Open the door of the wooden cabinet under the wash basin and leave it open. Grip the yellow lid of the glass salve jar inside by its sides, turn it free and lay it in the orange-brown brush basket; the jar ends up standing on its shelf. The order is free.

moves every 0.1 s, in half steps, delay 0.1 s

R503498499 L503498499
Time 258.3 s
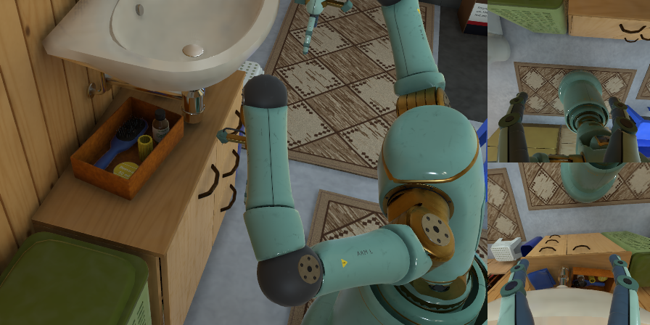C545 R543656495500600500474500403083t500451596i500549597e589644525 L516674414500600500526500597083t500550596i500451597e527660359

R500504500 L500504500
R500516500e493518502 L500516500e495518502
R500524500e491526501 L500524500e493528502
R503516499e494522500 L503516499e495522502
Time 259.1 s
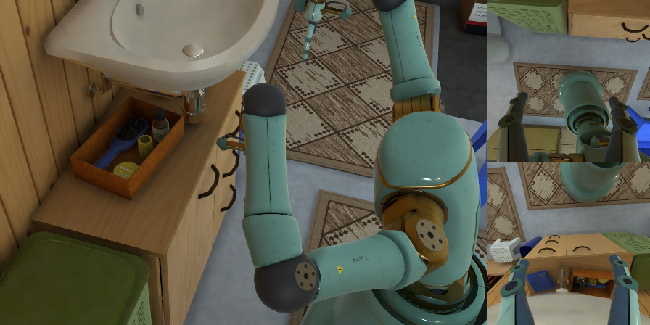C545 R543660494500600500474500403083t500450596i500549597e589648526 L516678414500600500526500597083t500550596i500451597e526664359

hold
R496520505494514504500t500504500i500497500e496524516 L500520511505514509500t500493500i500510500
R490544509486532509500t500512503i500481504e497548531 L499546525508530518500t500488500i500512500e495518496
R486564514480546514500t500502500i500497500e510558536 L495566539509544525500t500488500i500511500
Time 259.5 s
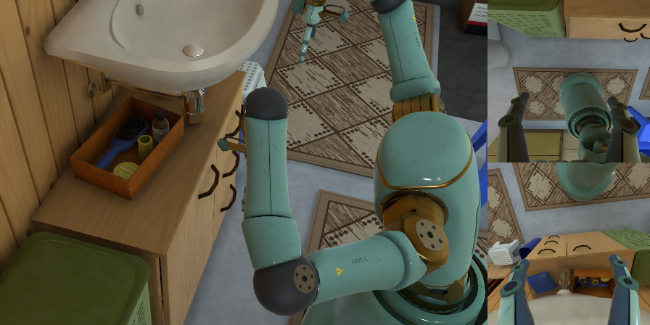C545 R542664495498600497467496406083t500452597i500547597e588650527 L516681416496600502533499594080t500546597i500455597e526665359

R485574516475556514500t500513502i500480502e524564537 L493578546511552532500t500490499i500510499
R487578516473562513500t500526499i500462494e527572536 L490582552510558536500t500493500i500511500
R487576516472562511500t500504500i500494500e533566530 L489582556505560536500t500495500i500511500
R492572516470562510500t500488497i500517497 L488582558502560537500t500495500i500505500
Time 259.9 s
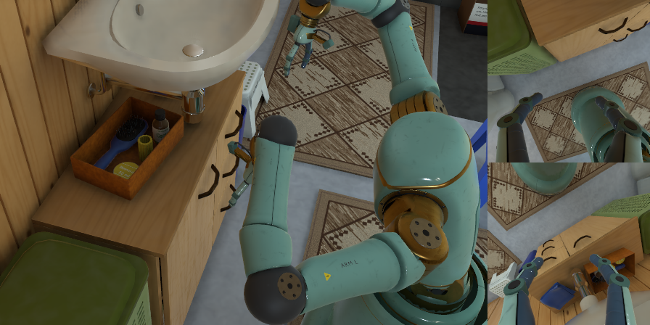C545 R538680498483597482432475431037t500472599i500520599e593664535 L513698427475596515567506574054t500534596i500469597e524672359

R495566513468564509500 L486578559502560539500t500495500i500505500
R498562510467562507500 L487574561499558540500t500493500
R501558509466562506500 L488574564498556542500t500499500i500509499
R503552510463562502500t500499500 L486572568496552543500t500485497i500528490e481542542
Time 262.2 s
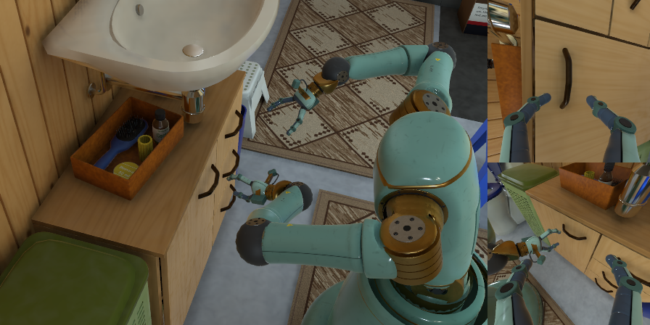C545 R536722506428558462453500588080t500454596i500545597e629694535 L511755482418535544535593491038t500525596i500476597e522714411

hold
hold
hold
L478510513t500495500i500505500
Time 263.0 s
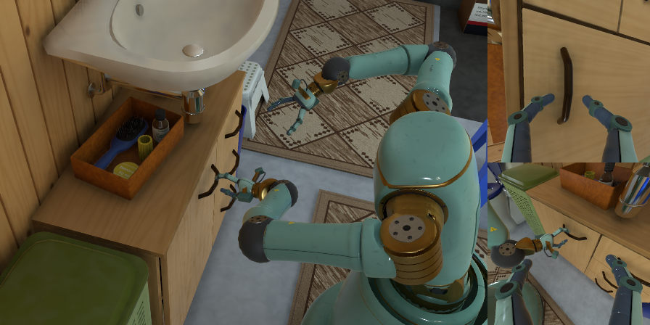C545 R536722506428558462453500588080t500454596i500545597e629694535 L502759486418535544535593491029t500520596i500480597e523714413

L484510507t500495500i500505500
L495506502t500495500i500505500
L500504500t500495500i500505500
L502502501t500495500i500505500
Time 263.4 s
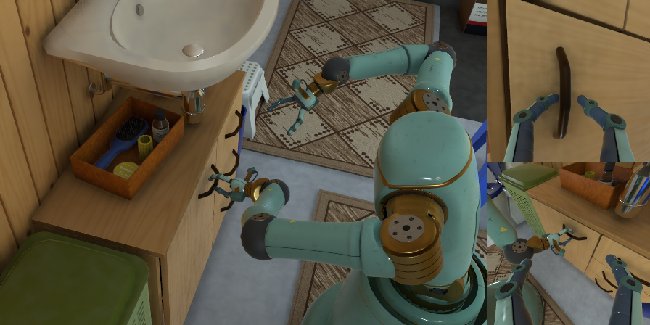C545 R536722506428558462453500588080t500454596i500545597e629694535 L499762488418535544535593491017t500514596i500486597e524715415

L503502499t500495500i500505500
L501502498t500495500i500505500
L501500498t500495500i500505500
L511498494501504503500t500495500i500505500
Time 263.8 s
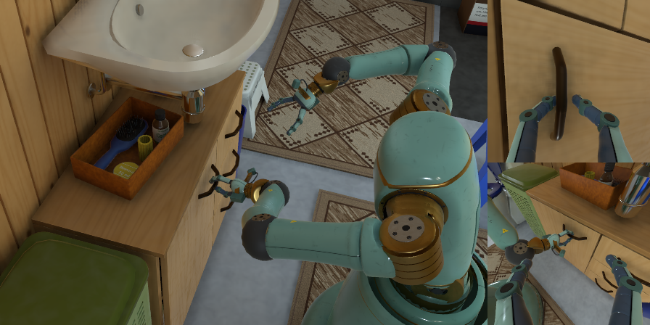C545 R536722506428558462453500588080t500454596i500545597e629694535 L499762488418535544535593491006t500508596i500491597e525716415

L526498489500508504500t500495500i500502500
L542498480500514506500t500496498i500509496
L555498470499518508500t500486490i500526483e490498477
L567498460501522509500t500477478i500537463e488498470
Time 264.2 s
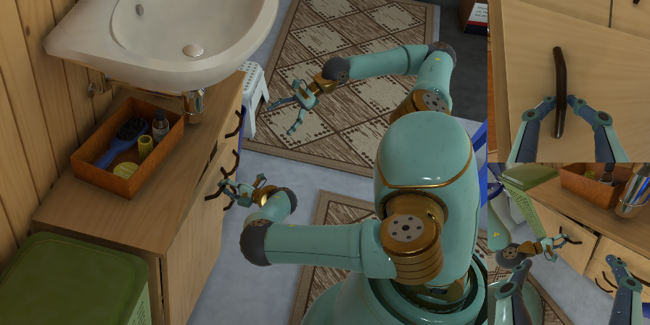C545 R536722506428558462453500588080t500454596i500545597e629694535 L507762485421532552530595487000t500501595i500495596e523716411

L574498449502526511500t500476476i500535459
L575498441504528512500t500483485i500530472e497520441
L570498435505528510500t500479478i500534454e505536420
L564498429505528510500t500510505i500503501e513540406
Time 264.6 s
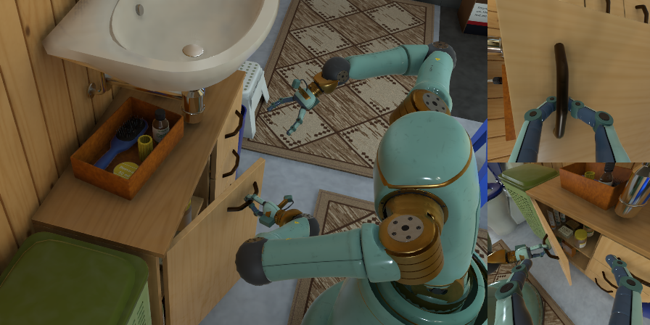C545 R536722506428558462453500588080t500454596i500545597e629694535 L523762473431524568519597485000t500498591i500496595e523720398

L559498426506526511500t500498500i500516492e520534398
L554498422507526509500t500486489i500531472e528526391
L548498420507526509500t500473473i500535448e534516386
L539498423508524507500t500475473e537504394
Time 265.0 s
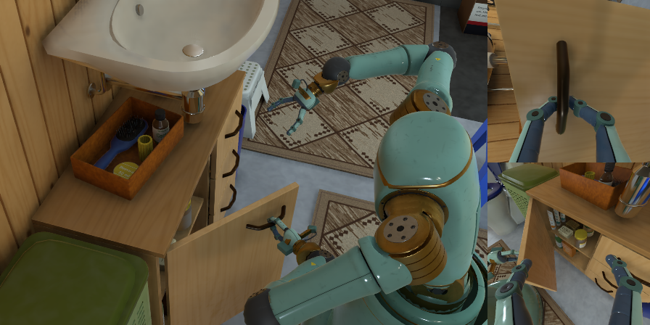C545 R536722506428558462453500588080t500454596i500545597e629694535 L536762456445516582509599486000t500499592i500497596e528726374

L524500443507518505500t500476475i500535448e531496422
L511500472t500477476i500535449
Li500535450
hold
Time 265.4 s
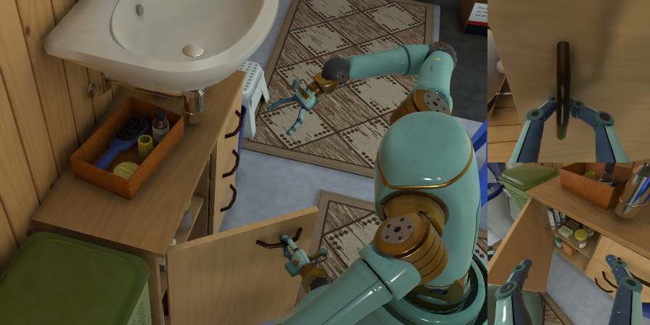C545 R536722506428558462453500588080t500454596i500545597e629694535 L539762448451513586506599488000t500499592i500497596e533726364

L501498498
R487512495504500495500 L502498494
R469532490508502490500 L503498493500502500500e507500488
R453556484510504485500 L504500489500504500500i500534451e512500481
R442572479514506482500 L507500483t500482483i500532463e512498479
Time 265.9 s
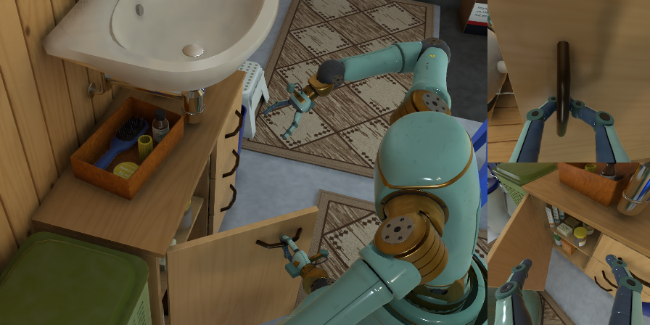C545 R531727505431563465454499589080t500454596i500545597e618690539 L539762447452513587506599488000t500499592i500497596e534726361

R440582477515506484500 L507498483500504500500t500488489i500527475e508494480
R445588476511508489500e383502502 L505498483500504500500t500483485i500531467
R452592475509512493500e398528492 L505498483500504500500t500477476i500534450
R457594472508514497500 L505500481500504500500e510492480
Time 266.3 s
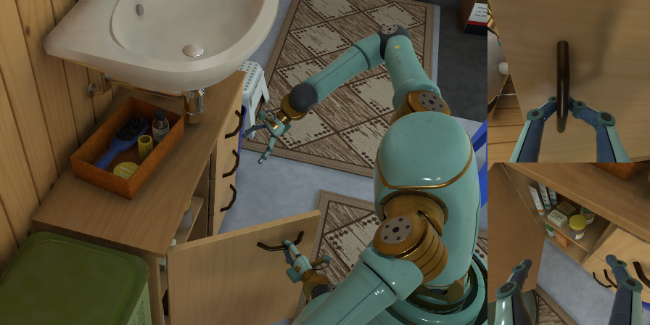C545 R520744501436572473457496590080t500454596i500545597e598688540 L540762444454513588506599488000t500500591i500497596e535725358

R457594472502520501500 L505500481500504500500e513494477
R453592473498528506500 L505498483500504500500t500477477i500534451e512494479
R441582470496538509500e447602455 L504498484e509494482
R426568471494548509500e453612439 L503498486502502501500t500476477
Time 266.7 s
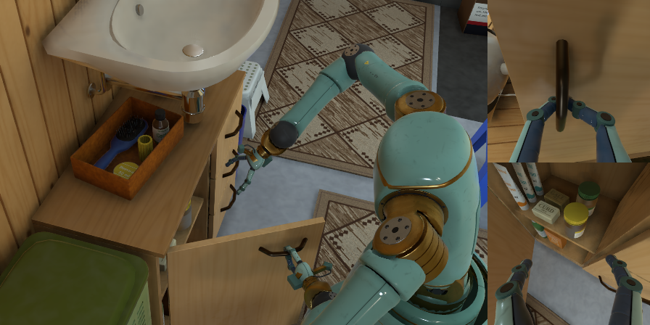C545 R509765495434573484471495596080t500454596i500545597e581701535 L541762441457514589506599488000t500499591i500498595e538723353

R429550479494546504500e459596435 L503498488502502501500
R446532485495538502500e467568442 L504498491500502500500
R461518489495528502500e474544456 L503498493500502500500
R475510492497518501500e483528467 L502500494
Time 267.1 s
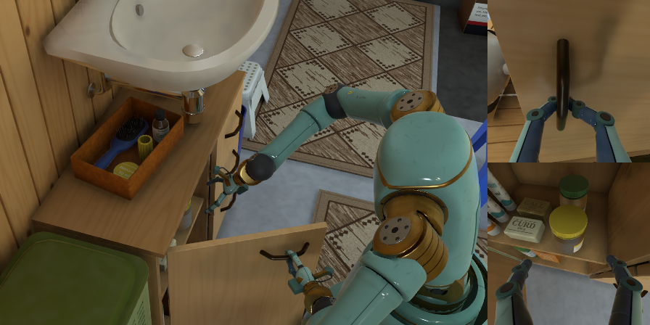C545 R493777490429570505506499600080t500454596i500545597e571723520 L542762438458513590505599488000t500499592i500497595e539721351

R488504497500510500500 L501500496
R496500499500504500500
Li500535450
hold
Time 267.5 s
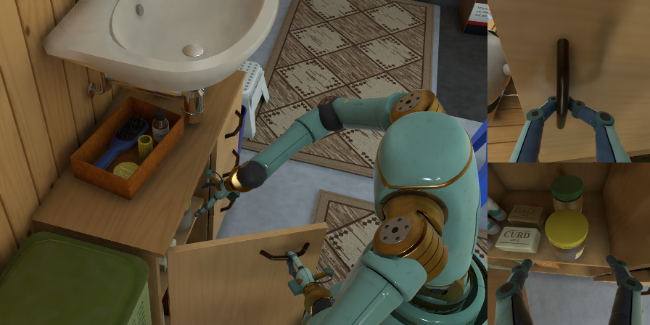C545 R491778489429570509513500599080t500454596i500545597e570725518 L542762438458513590505599488000t500499592i500497595e539721351

hold
hold
R502498501
R501498503
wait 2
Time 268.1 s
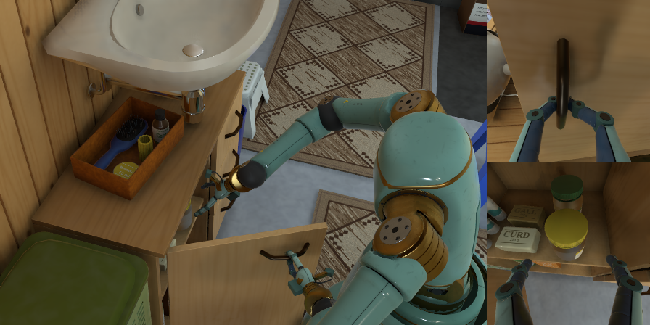C545 R491778490429570509513500599080t500454596i500545597e570725518 L542762438458513590505599488000t500499592i500497595e539721351

R466506504t500502500i500498500e482512476 Lt500478479i500535456
R435514507t500506500i500495500e465522452 L501496496t500488492i500522484
R440514506e465518452 L501492496t500501500i500500501
R459508505i500495500 L503492497t500503500i500498500
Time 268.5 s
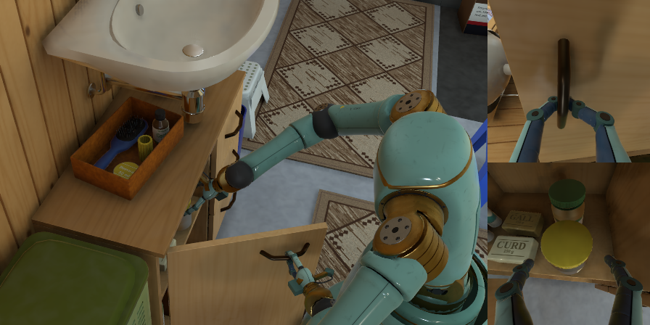C545 R482781491429570509513500599074t500458597i500542597e567727513 L542762437458513590505599488000t500499592i500497596e539721351

R475504503t500502500i500495500 L504492495t500511502i500489500
R487502499t500502500i500495500 L504490495t500525503i500478499
Rt500497500i500495500 L506492490t500541501i500467500
R500498500i500495500 L508494484t500542500i500463500e514492482
